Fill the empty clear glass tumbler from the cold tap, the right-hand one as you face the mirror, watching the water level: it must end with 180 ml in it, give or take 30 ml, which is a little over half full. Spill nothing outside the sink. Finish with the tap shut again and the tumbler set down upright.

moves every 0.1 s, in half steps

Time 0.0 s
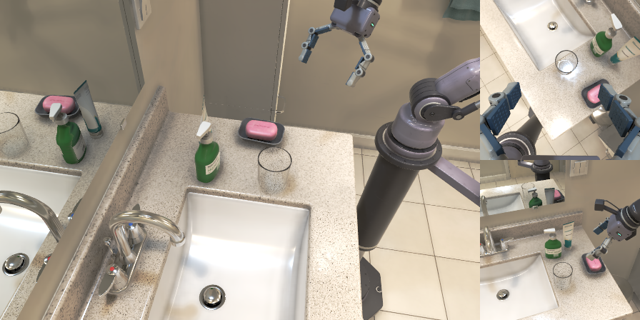C548 R548616419461582459427499569106

hold
R495502498504496503500
R487504493507488505494
R476506488512476510500
R464510482520462517492
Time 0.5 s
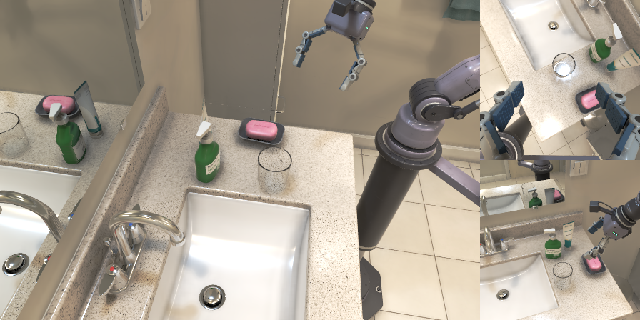C548 R544617417461583460419490558097

R449514474527450522500
R437518469534438528492
R432520467538432530500
R431520465538430530492
R428520464538428530500
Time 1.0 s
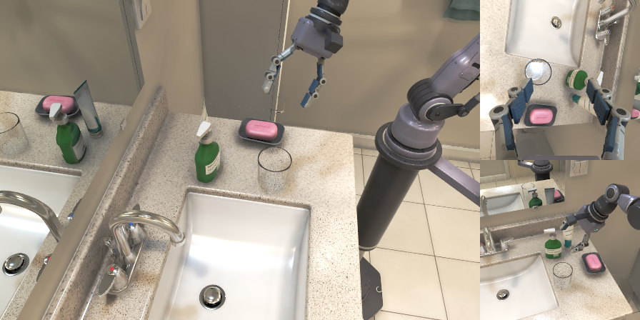C548 R527622408462585464410458494078

R427522465538428530492
R426524463538428530500
R425526462538428530492
R425528462538428530500
R425530462538426530493
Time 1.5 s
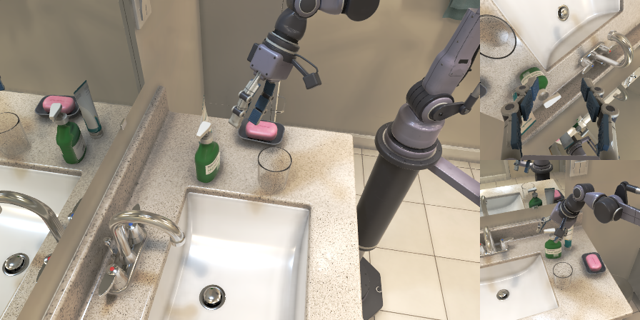C548 R506629397461587469453452426060

R423532463537428529500
R423532463537428529495
R425532462537428529500
R426532463539428529500
R427534465539428529500
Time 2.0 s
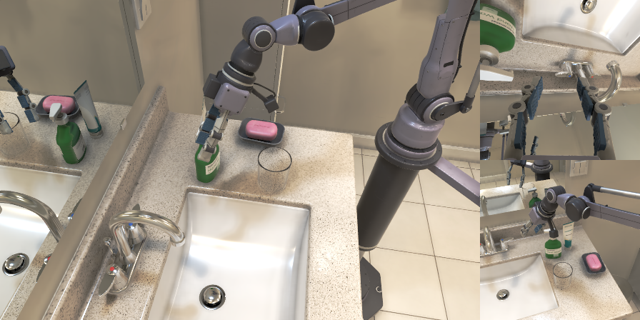C548 R485638387458587472524481405052

R429536466539426528500
R432538467539428528500
R433538469539428528500
R433538469539428528500
R434536471539428528500
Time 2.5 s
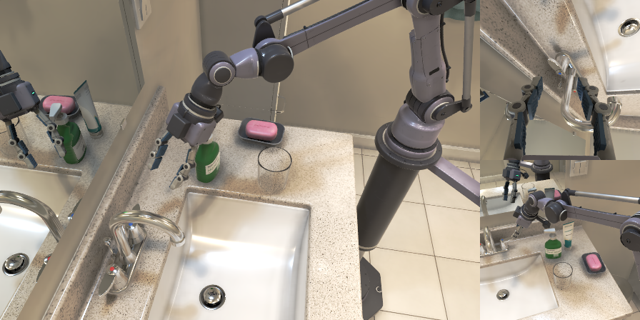C548 R466649378455585473579524443052

R441532471535436525500
R450528476529446521500
R462522483521460516500
R474514488515474512500
R486508494510484506500
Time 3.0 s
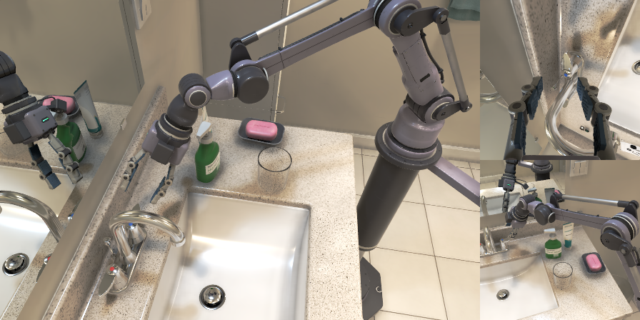C548 R455655372452584473588545485052

hold
hold
hold
R499510503500502500497
R500524504
R497542508500500500495
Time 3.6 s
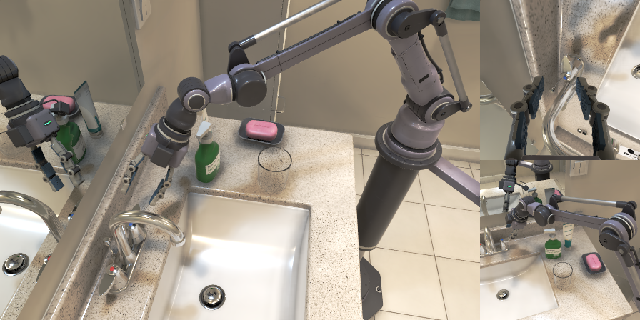C548 R455657373452584474588545486049

R496554511500500500493
R492556506
R489550501
R487542496
R485532492
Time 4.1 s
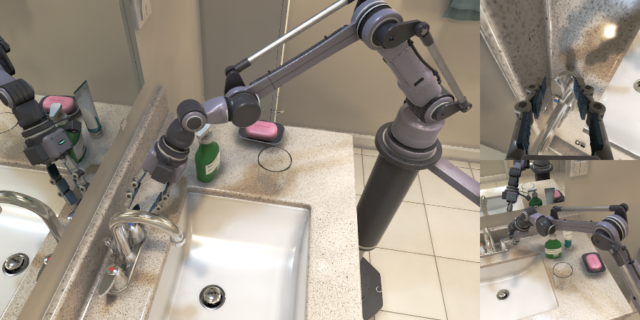C548 R452671374452584474588546486042

R487522493
R493514495
R496508497
hold
hold
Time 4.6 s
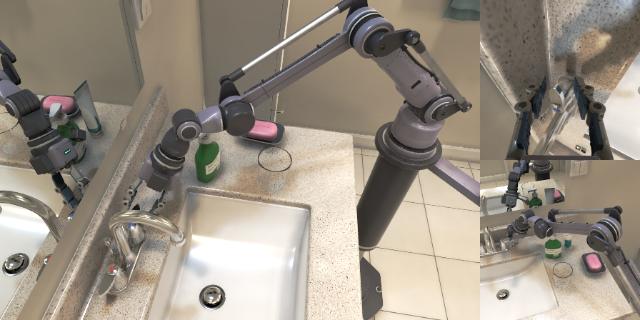C548 R450675373452584474588545486042

R500498500500500500467
hold
R500500500
hold
hold
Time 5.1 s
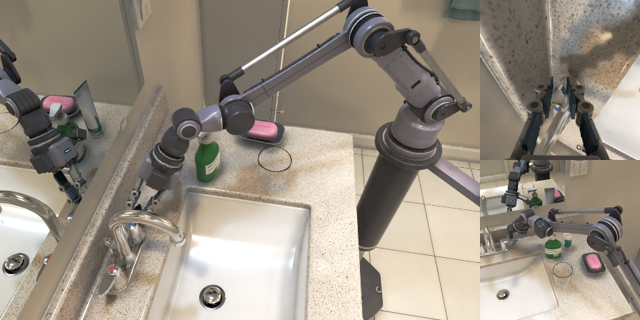C548 R450674373452584474588546486020

R505504497500504500500
R508504498500512500500
R512504496499522498500
R515504495499530498500
R515504495499534498500
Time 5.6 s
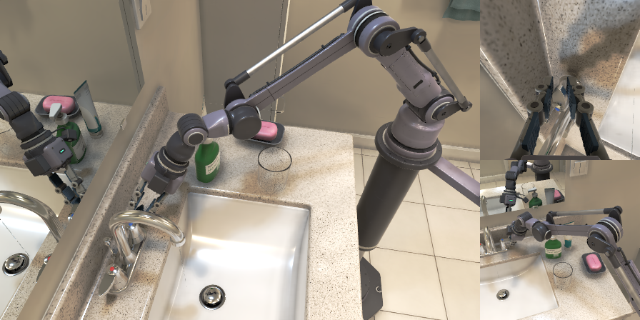C548 R452674373448583481584546472020

R516504492501534497500
R516504492501534497500
R515504490499536498500
R515504490499534498500
R513504491499532498500
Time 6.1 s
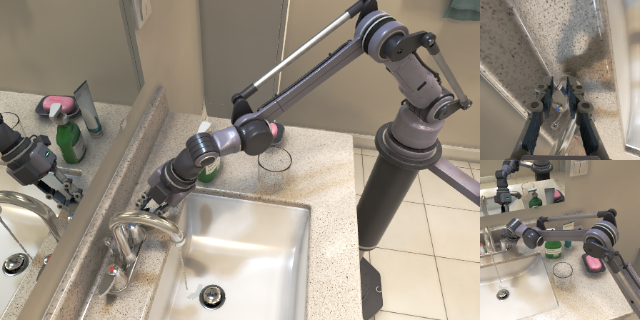C548 R455674371444583500570547445020

R512504492499524498500
R510504493498516496500
R506504495498508496500
hold
R505504497499500498500
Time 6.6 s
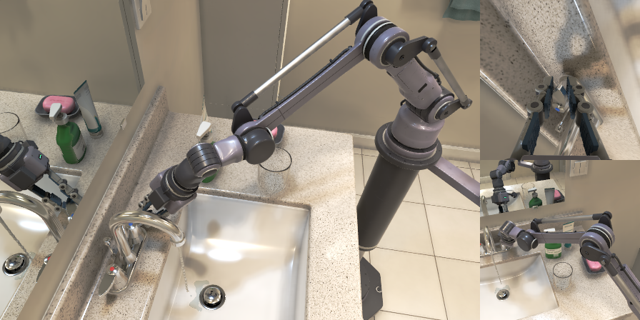C548 R456674370445583508561546436020

hold
hold
R500500500500500500500
hold
hold
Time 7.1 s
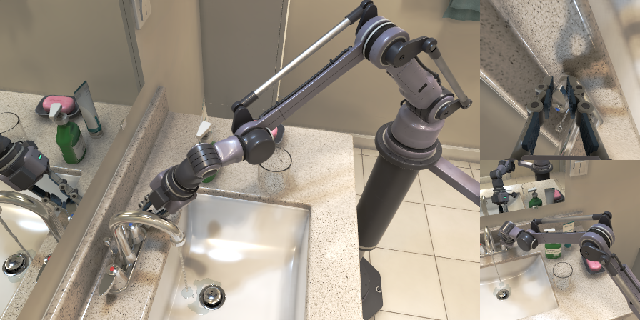C548 R456674370445583508561546436020

hold
R500500500500500500522
hold
hold
hold
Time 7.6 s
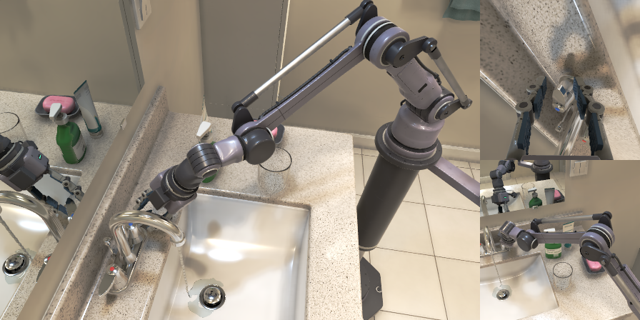C548 R456674370445583508561546436042

hold
R506496499
R513490498499500498510
R521478498
R530466503496500502516
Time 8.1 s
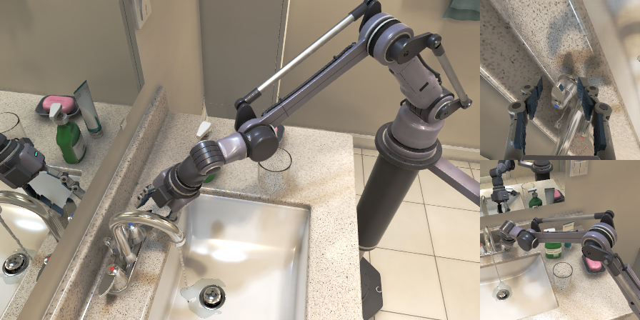C548 R458673370445583507561546436052

R545460509492498506500
R557458516490498507518
R570464523487500506500
R580474529485500505508
R586482537484500504500
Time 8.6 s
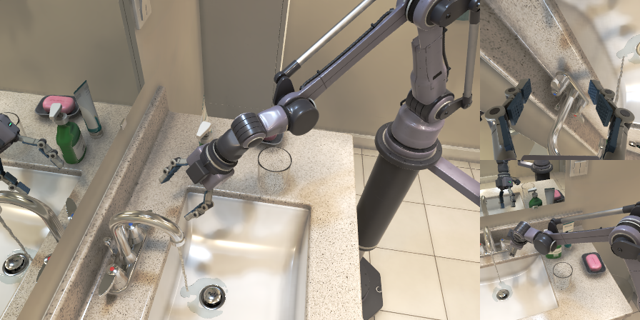C548 R475662375441580498559542432085

R589486538486502503506
R589490538487502500500
R590490537487500500505
R591490539487500500500
R590490537488500499506
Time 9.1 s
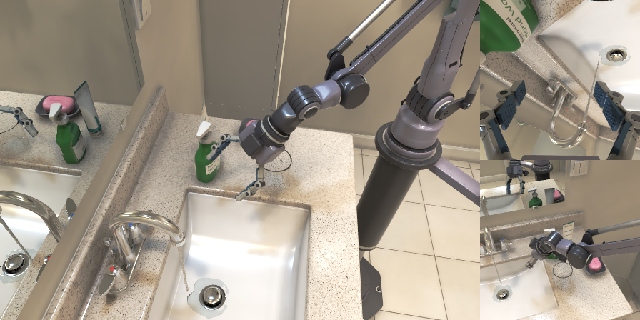C548 R497659385439579489558534427096

R590492537487500497500
R589492538486502498503
R584492543483502497500
R580496547483502497500
R573500551480504496500
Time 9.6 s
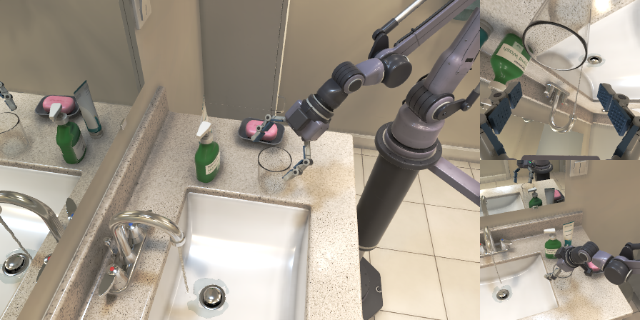C548 R523657398441577477558521421104

R566502556477506494500
R554504554477506494500
R541506546479506495500
R529504535485504496500
R519502524489502496500
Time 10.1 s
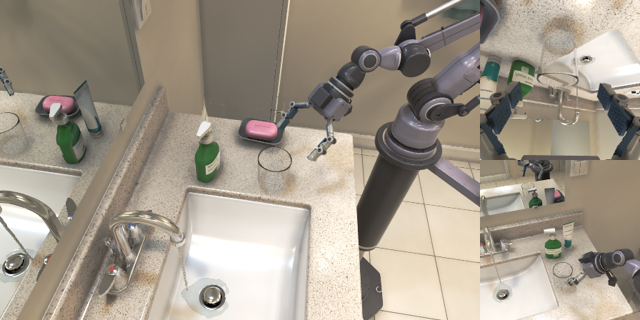C548 R537658411443574465555502416104

R509502513
hold
hold
hold
hold
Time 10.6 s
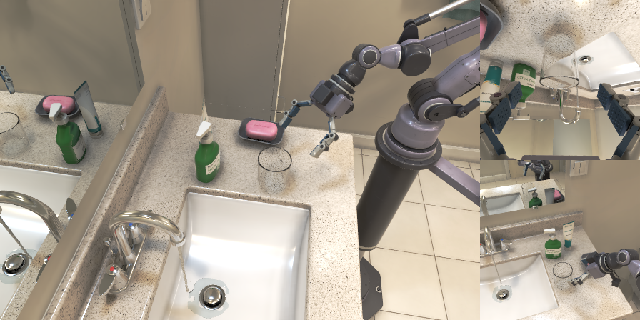C548 R538659413444574464554500416104

R493508495
R486518489
R475532481
R466542477
R461548475
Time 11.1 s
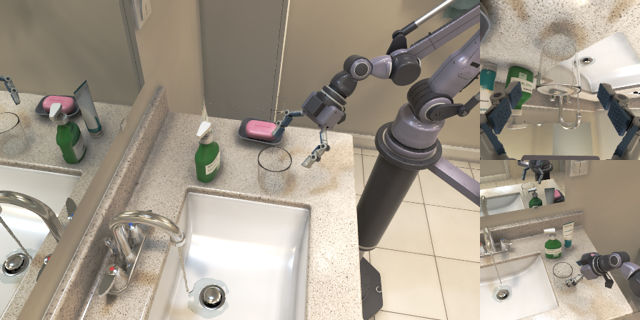C548 R533665409444574464554500416104

R463550476
R469544478
R474534484
R483522488
R490514494
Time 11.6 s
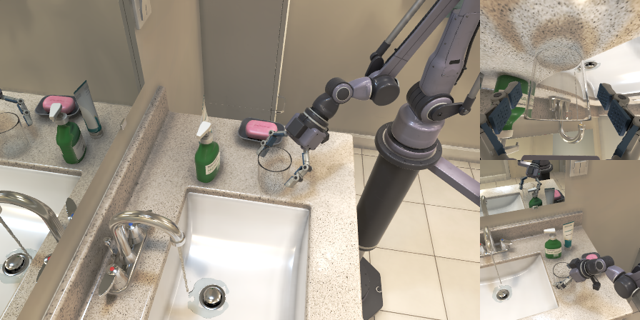C548 R525676403443574464554500416104

R496506497
hold
R500500500
R500500500500500500460
R500500500500500500460
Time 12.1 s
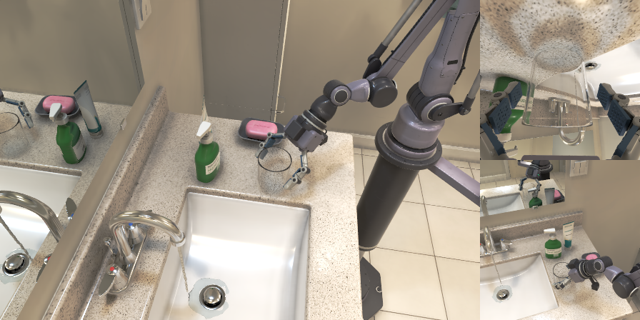C548 R524677403444574464554500416101

R500500500500500500461
hold
hold
hold
R500500500
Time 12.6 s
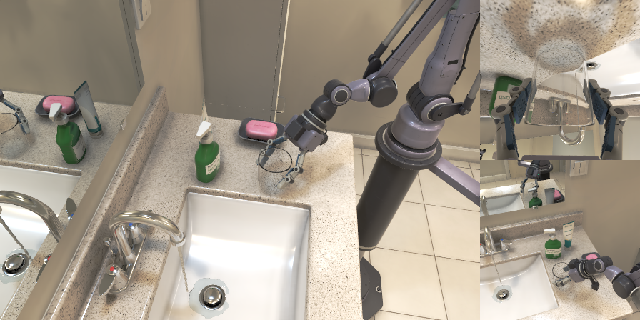C548 R524676403444574464554500416075

R500492500
R500482500
R500468500
R500456500
R500460500
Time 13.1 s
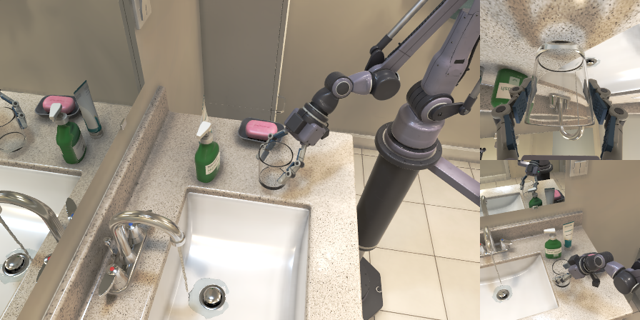C548 R524670403444575464554500416075

R500474500
R499486498
hold
hold
hold
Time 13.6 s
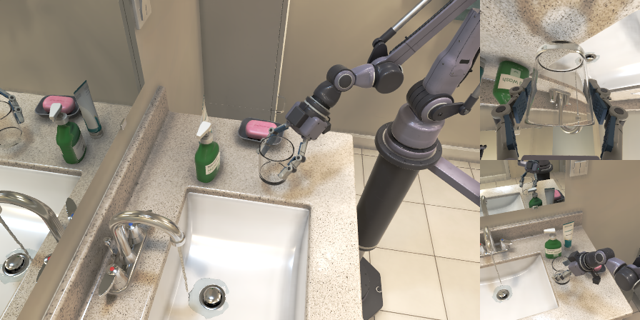C548 R524666403444574464554500416075

R492500493
R482500482
R470500466
R458500452
R446500437
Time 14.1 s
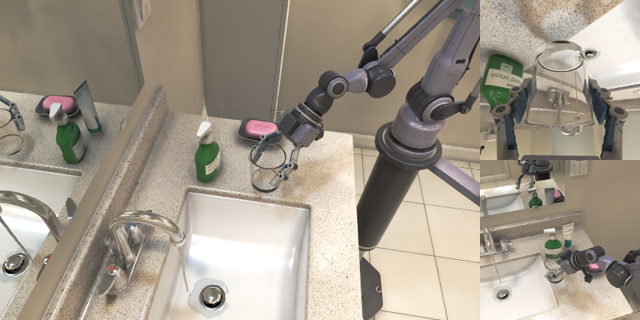C548 R518667396444574464554500416075

R438504430
R437508429
R437512429
R437516429
R437520429
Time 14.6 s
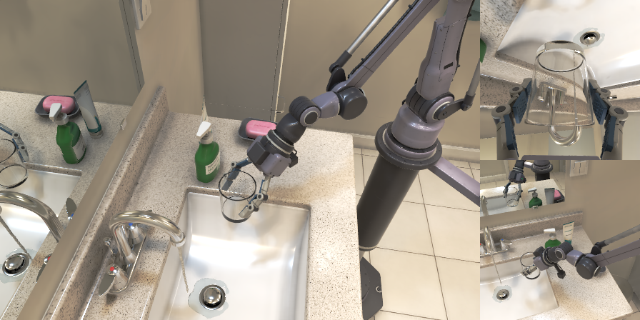C548 R501670376444574464554500416075

R437522429
R440522429
R441518427
R444512425
R452506430
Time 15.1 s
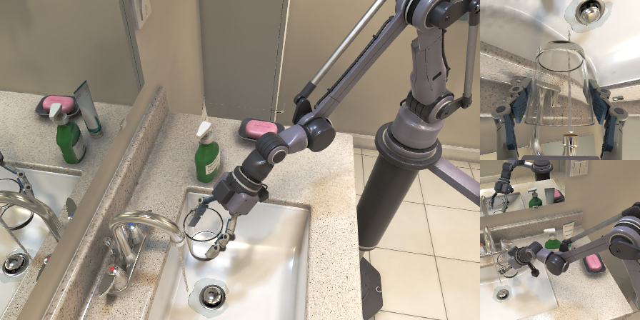C548 R486675358444574464554500416075

R461502441
R472500458
R482500473
R491498487
R498498496
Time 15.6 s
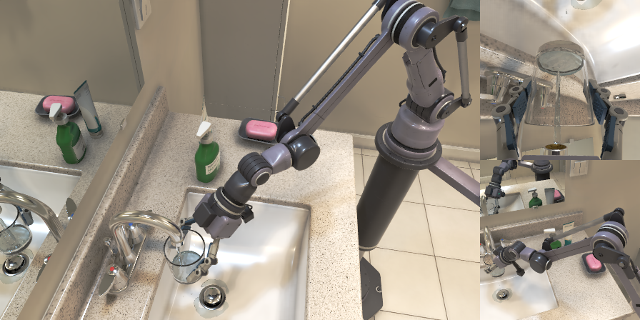C548 R478676345444574464554500416075

hold
hold
hold
hold
hold
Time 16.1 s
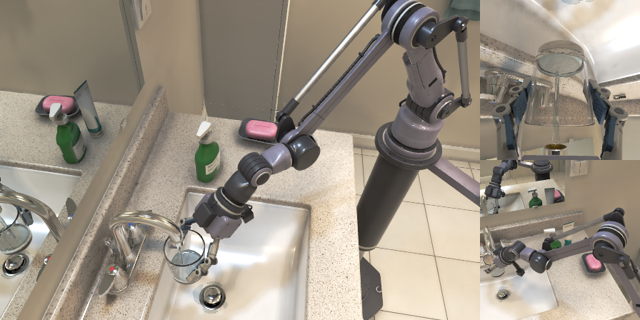C548 R478675345444574464554500416075

hold
hold
hold
hold
hold
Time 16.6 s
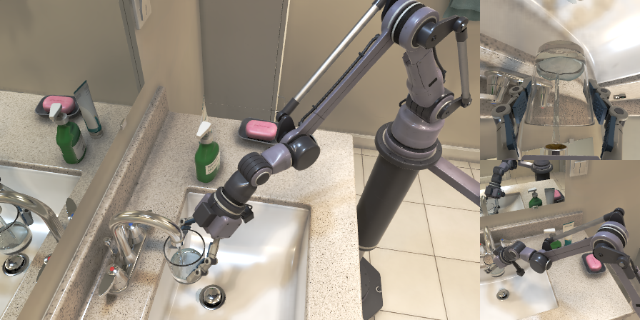C548 R478675345444574464554500416075

hold
hold
hold
hold
hold
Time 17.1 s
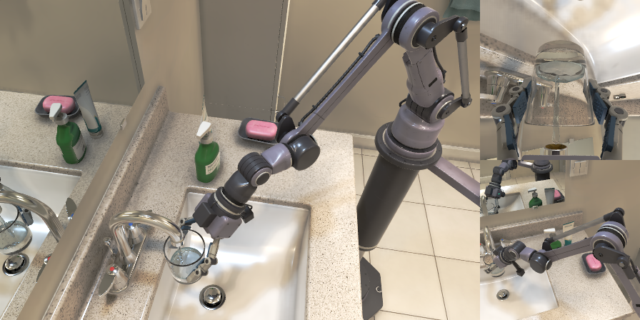C548 R478675345444574464554500416075

hold
hold
hold
hold
hold
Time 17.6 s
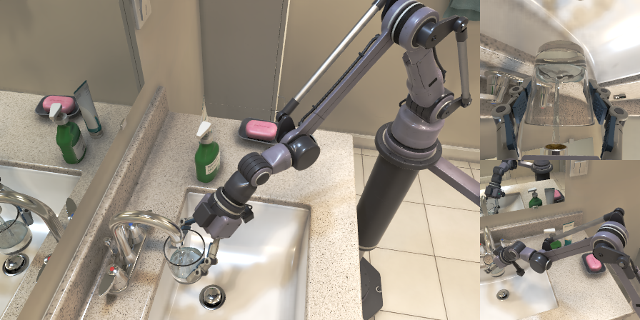C548 R478676345444574464554500416075

hold
hold
hold
hold
hold
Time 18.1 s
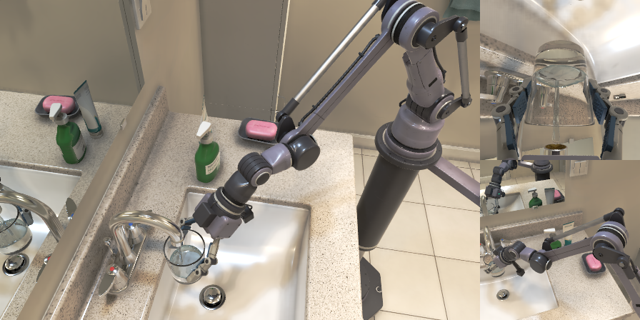C548 R478676345444574464554500416075

hold
hold
hold
hold
hold
